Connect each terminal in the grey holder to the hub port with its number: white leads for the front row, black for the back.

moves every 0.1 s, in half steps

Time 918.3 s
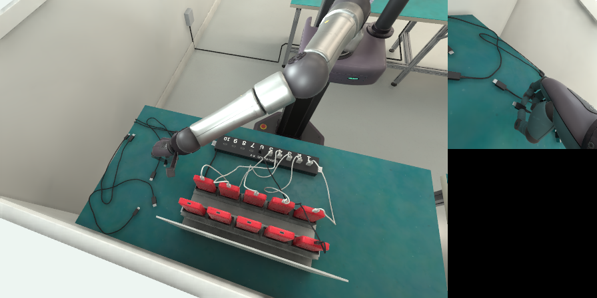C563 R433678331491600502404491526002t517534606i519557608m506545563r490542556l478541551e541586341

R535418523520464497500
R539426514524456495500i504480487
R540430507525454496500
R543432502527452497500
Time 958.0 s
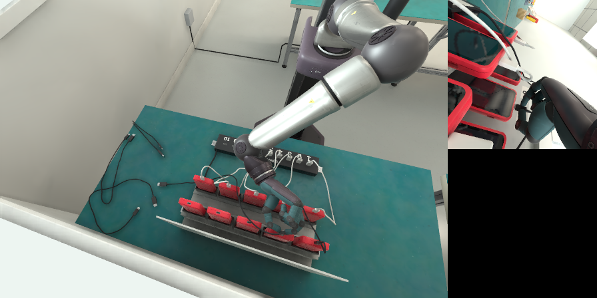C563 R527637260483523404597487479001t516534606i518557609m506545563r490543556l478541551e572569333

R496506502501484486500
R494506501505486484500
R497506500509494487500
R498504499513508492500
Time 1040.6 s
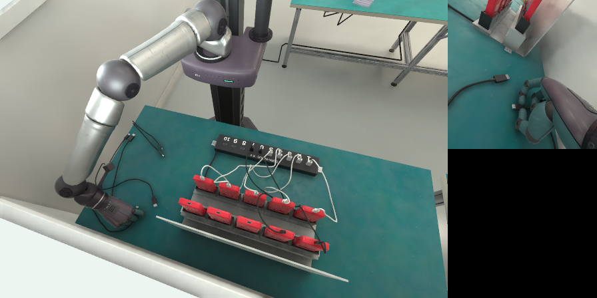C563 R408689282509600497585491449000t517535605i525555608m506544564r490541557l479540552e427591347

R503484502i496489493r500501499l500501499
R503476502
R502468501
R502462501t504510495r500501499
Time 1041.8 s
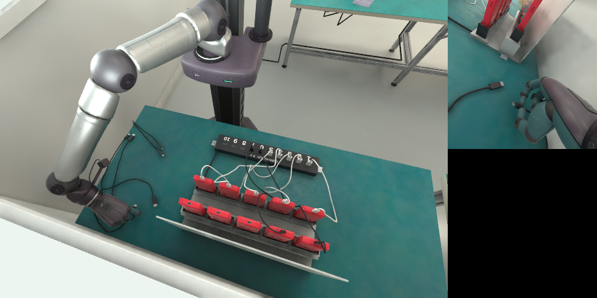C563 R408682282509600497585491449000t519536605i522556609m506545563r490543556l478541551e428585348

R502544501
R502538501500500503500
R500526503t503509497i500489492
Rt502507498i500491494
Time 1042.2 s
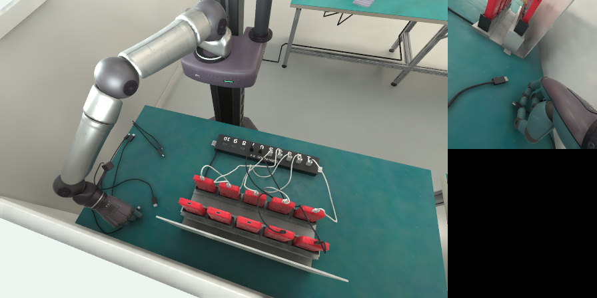C563 R408688282508600497585491449000t519536605i522556609m506545563r490543556l478542551e427589347

Rt501502499i498497498
Rt500499500i497501500
Rt500496501i500503500
Rt500494502i501505500
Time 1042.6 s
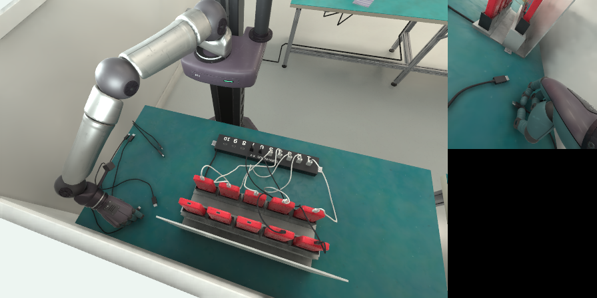C563 R408688282508600497585492449001t519534605i521557608m506545563r490543556l478542551e428590347

Rt499492502i499511500m500499505r500498503l501498502
Rt498494501i498508499m500499506r500499503l500499503
Rt498498500i498504499m500500506r500498507l500499504
R502496501i498500500m500500506r500500504l500499503
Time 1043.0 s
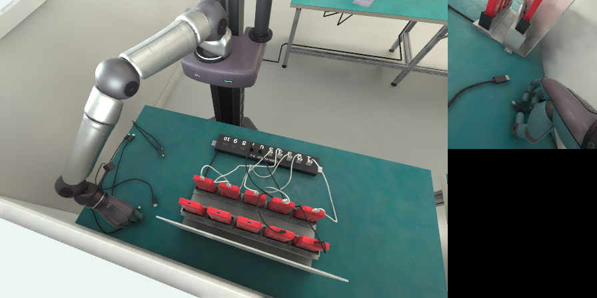C563 R408689282508600497585492449013t518527606i519566608m506544568r490541560l478541554e428590347

R502488501m500500505r500500504l501497504
R502480501t500501500i499499500m500499504r500500502l501498503
R502474501r500500502
R502474501m500500501r500500502l500500501
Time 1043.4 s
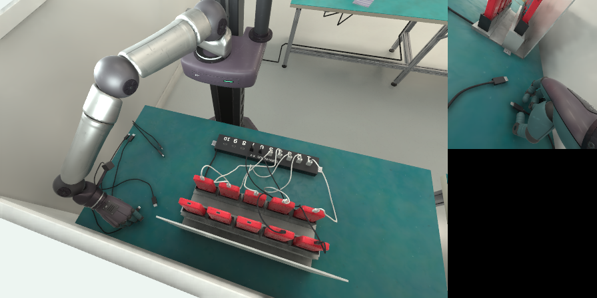C563 R408687282508600497585492449011t517528606i518566608m506543574r490541564l479538558e428588347

R502480501l500501501
R500486503r500499501
Rl500501501
R500496503l500500501
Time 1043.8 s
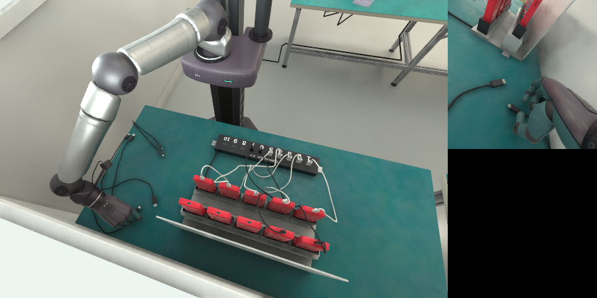C563 R408684282508600497585492449011t517529606i518565608m506544574r490540566l479539559e428586348

hold
hold
R503500500507502510500t500501500i500499500
R504502501515502521500
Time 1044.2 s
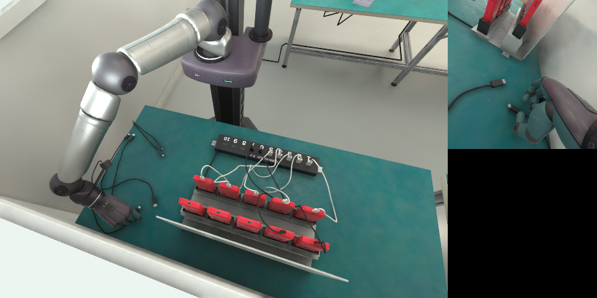C563 R408684282507600498585493448011t517529606i518565608m506544574r490540566l478539560e428586348

R506504499522504531500e557474467
R507506500524504535500
R507508500524504538500
R504510501524504538500
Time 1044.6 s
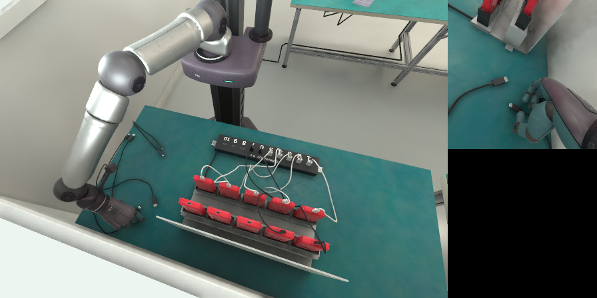C563 R408686282491599510584513447010t517529606i518565608m506544574r490540566l478539560e436582343

R504514501519502529500
R502518504513502519500
hold
R500508503
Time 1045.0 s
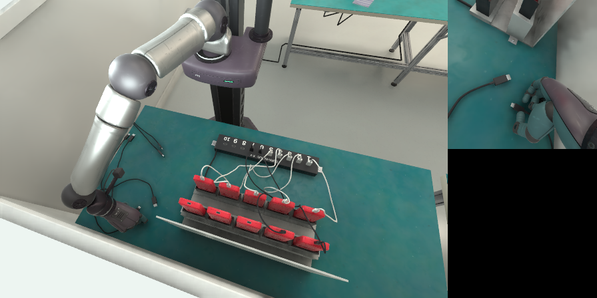C563 R408688282479596518581527448009t517529606i518564608m506544574r490540566l478539560e443581339

hold
hold
hold
R496502505
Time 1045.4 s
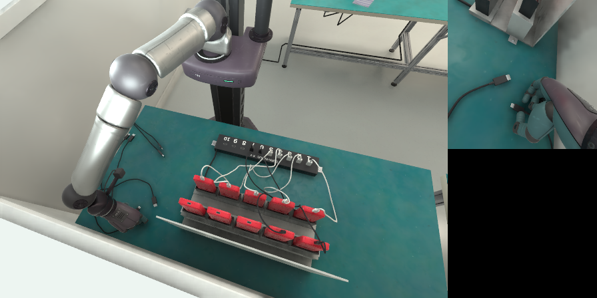C563 R408688282478596518581528448009t517529606i518564607m506544574r490540566l478539560e443581339

R494500508
R493500510
Rt500504500i500496500
R496502509
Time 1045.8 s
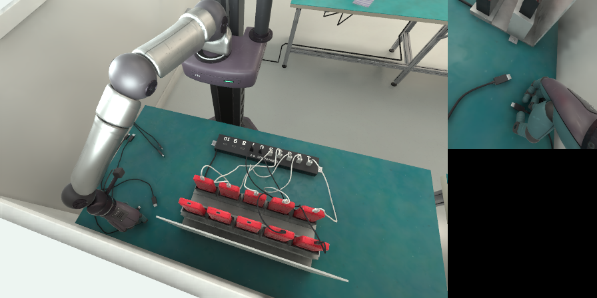C563 R408687283478596518581528448009t517530606i518565608m506544574r490540566l478539560e443581339

R497504508t500504500i501495500
R498504506i501495500
Rt500502500i501495500
Ri500495500
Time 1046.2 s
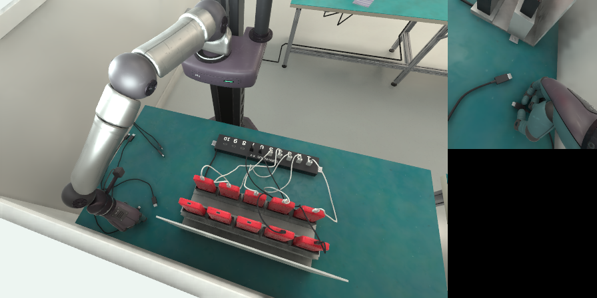C563 R407688283478596518580528448002t517534606i519559608m506544574r490540566l478539560e443581339

Rt500502500i500495500
Rt500500499i500498499
Rt501505496i501494496m500500498r500500498l501500498
Rt501509494i502491494m500500497r500500497
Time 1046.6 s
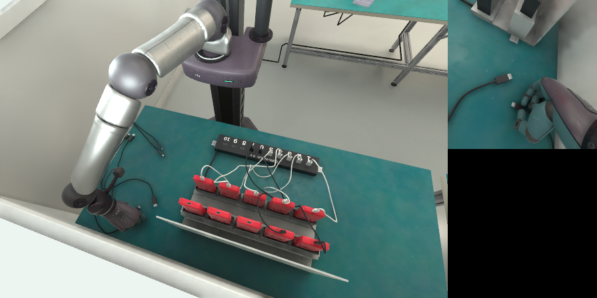C563 R407688283478596518581528448001t517534606i518557608m506544574r490540565l479539559e443581339

R496494505t501511494i502490494m500500497l501500497
R496484505t501512494i502489494m500500497r500500497l501500497
R498474503m500500497r500500497
R500466503m500500497r500500497l500500498
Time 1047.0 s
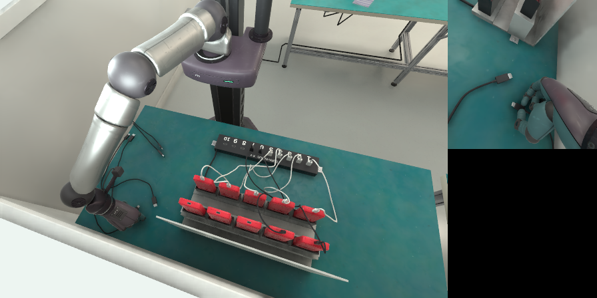C563 R407686283478596518580528448001t517534606i518557608m506544570r491540561l479539556e443580340

R502462501m500500497r500500497l500500498
R502460501
R500468500m500500497r499501497l500501498
hold
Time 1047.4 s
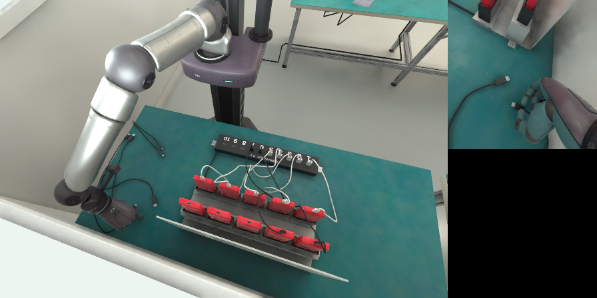C563 R407681283478596518580528448001t517534607i518557608m506544566r490540558l479539553e443576340

Rm500500497l500501498
R500496503
Rm500501498r500501499l500501499
hold
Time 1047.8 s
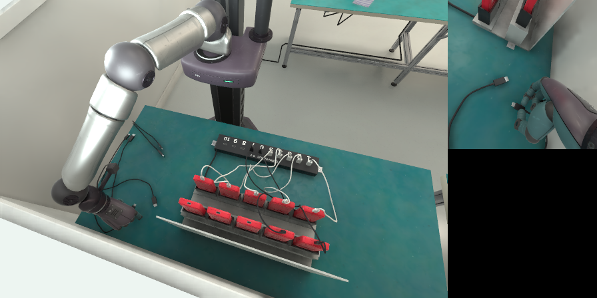C563 R407680283478596519580528448002t517534607i518557608m506544563r490541557l478541551e444575340

R504492505499500502500
R513460519493504502500r500502499e523444509
R526422539485510507500
R543390549474516511500
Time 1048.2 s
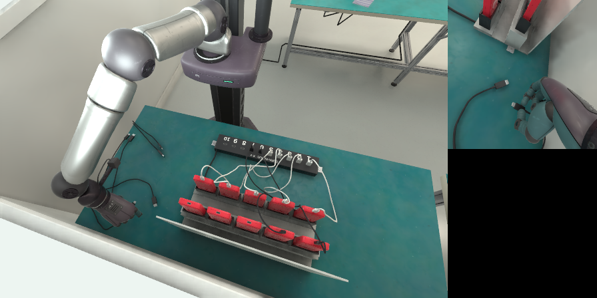C563 R409674286477596515579528445002t517534607i518557608m506545563r490543556l478541551e446569342

R560380554467522515500
R578380550461524519500
R590382544459524522500e577338609
R604386537458522526500e579354618
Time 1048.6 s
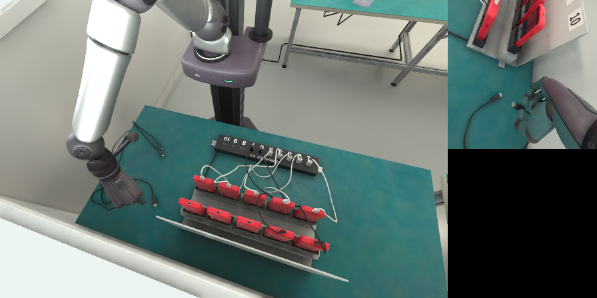C563 R420656292468595499568522431002t517534607i518557608m506545563r490543556l478541551e455542354

R612390530458520526500e573374623
R611400525463516527500
R607410519465512527500
R594426514472508524500e518442597
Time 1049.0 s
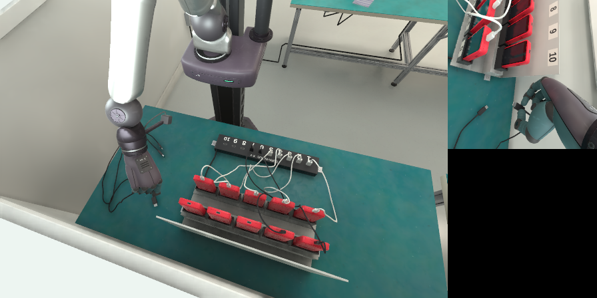C563 R436640294455587483560515421002t517534607i518557608m506545563r490543556l478541551e465524373

R572446511479504519500e511462570
R552468511488502513500e526478539
R540482510491500508500e562488511
R535482506492498507500e595492496
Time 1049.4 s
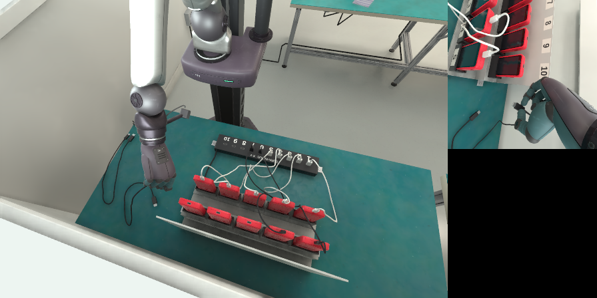C563 R444635295448582477558514419002t517534607i519557608m506545563r490543556l478541551e469519381

R533478502490498507500e613496491
R532474501488500509500e619502493
R530476500488500509500e615508495
R530476500488500509500e613512499
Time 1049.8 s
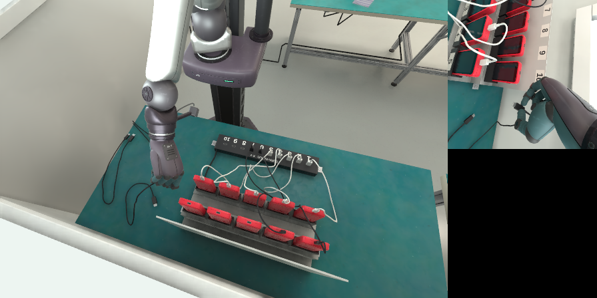C563 R449632294445579472557512419002t517534607i519557608m506545563r490543556l478541551e486519380

R538472498487498511500e623520501
R547468497486496512500e638528508
R555466496482494514500e651540514
R561462495481492516500e651548521
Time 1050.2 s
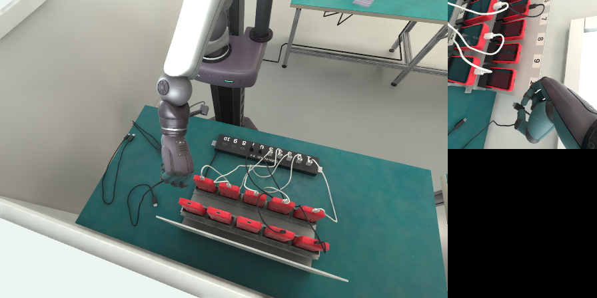C563 R456627293441573466558510419002t517534607i519557608m506545563r490543556l478541551e505522380

R554464495482494514500e628546525
R538472496
hold
hold
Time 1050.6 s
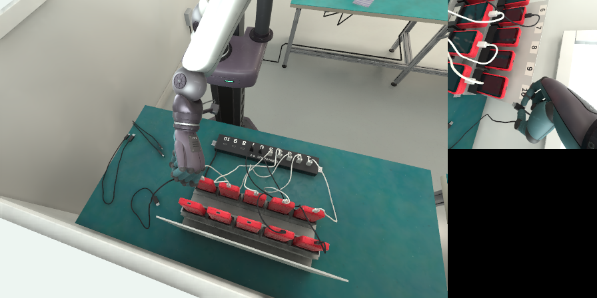C563 R462623292438568460560508420002t517534607i519557608m506545563r490543556l478541551e520528383

hold
hold
hold
hold
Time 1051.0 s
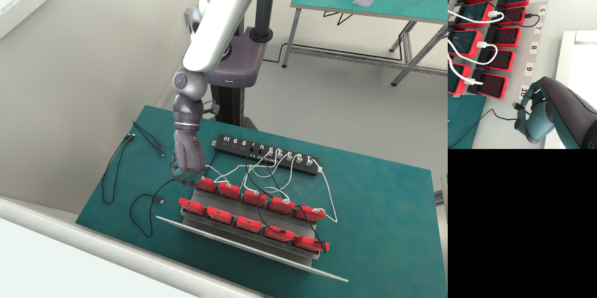C563 R462623292438568460560508420002t517534607i519557608m506545563r490543556l478541551e521528384

hold
R496500505
hold
hold
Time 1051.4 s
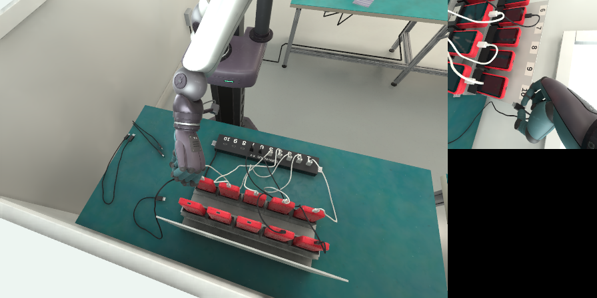C563 R462623292438568460560508420002t517534607i519557608m506545563r490543556l478541551e521528384

hold
hold
hold
hold
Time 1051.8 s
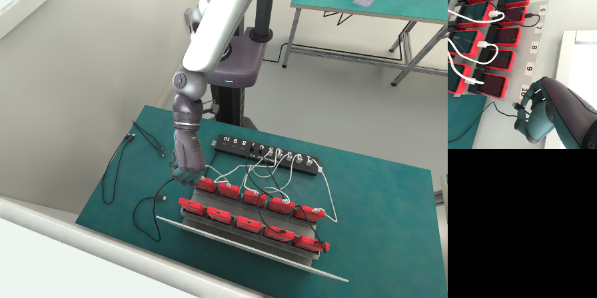C563 R462623292438568460560508420002t517534607i519557608m506545563r490543556l478541551e521528383

Rt502513492l500501500
hold
hold
hold
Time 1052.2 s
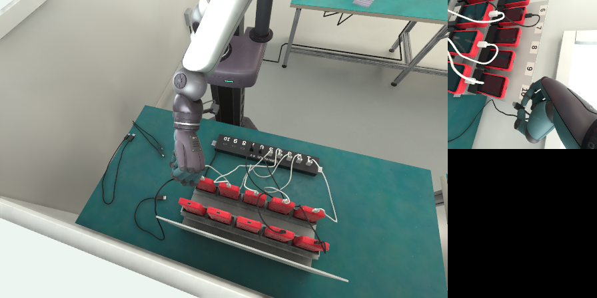C563 R462623292438568460560508420002t518534607i519557608m506545563r490543556l478542551e521528383

hold
hold
hold
R535484496488492509500e574542515
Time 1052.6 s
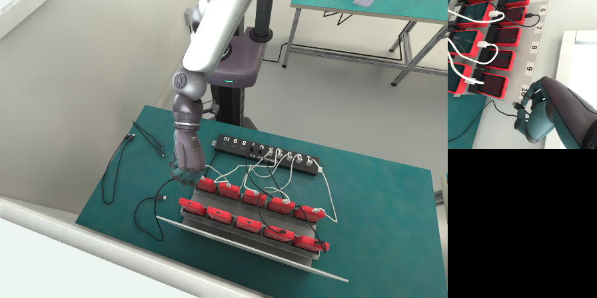C563 R462623292438568460560508420002t518534607i519557608m506545563r490543556l478542551e521528383

R573468489475484517500e635584532
R605456483465474524500e676626548
R615450478461470526500e675656552
R611454475459466525500e658678545
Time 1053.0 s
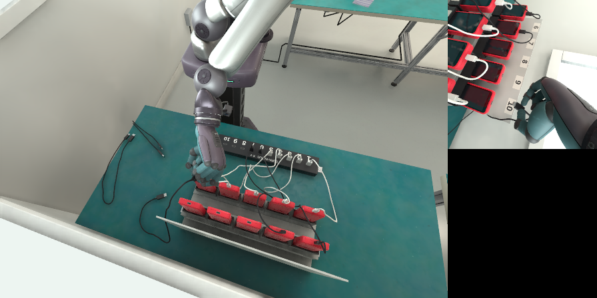C563 R476617289437553443568503427002t518534607i519557608m506545563r490543556l478542551e542542388

R604462470459464522500e635694532
R596472467461462519500e609704518
R585480466461462516500e583718502
R560488472469470512500e557744490
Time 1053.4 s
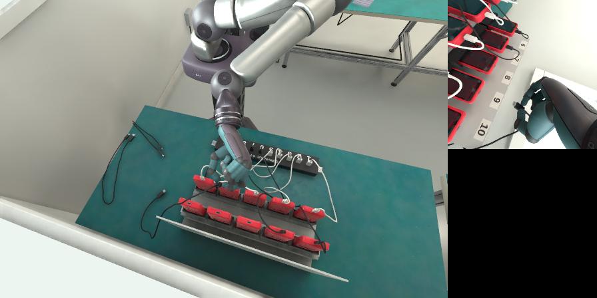C563 R490612283445534424580497441002t518534607i519557608m506545563r490543556l478542551e560571392

R540494482480478507500e532750487
R522500491e513692489
Re504618498
hold
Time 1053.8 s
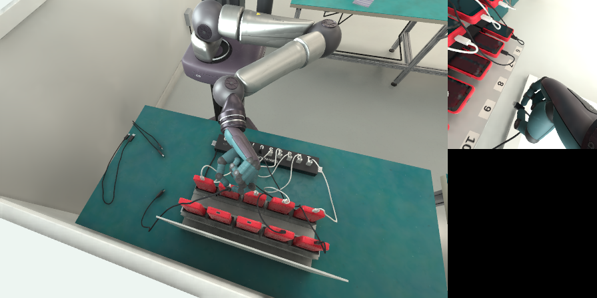C563 R494612281450528418585495447002t518534607i519557608m506545563r490543556l478542551e564601391

hold
hold
hold
hold
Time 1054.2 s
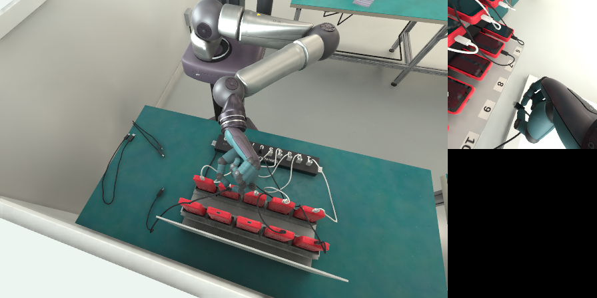C563 R495612281450528418585495447002t518534607i519557608m506545563r490543556l478542551e564604391

hold
hold
hold
R500490507496506509500e503534520
